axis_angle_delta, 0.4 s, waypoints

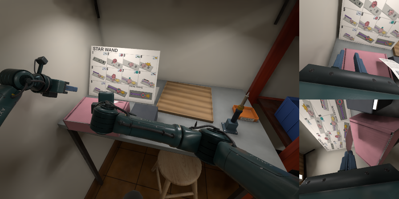R 553 117 984, 89 17 -43, -45 13 -88, 0. L 658 291 993, 72 -26 -64, -35 -94 -1, 30. Base. Head -6 38. Camera 115 -9 1327, 78 -8 -62, -11 -99 0

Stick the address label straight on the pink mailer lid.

right position: 3.1 7.0 -0.4; rotation: 0.28 -0.36 0.89 1.4; gripper: 0.0
left position: 0.0 0.0 0.0; rotation: -0.74 -0.05 -0.67 0.1
